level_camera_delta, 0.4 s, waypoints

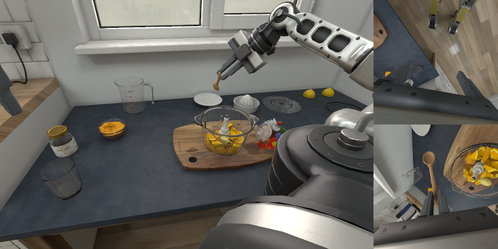R 115 201 567, -61 75 27, 53 63 -56, 11. L -221 89 118, 0 100 0, -58 0 -81, 110. Camera 460, 0 57 82, 100 0 0

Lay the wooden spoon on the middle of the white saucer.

R483527569522491455489 L500500500
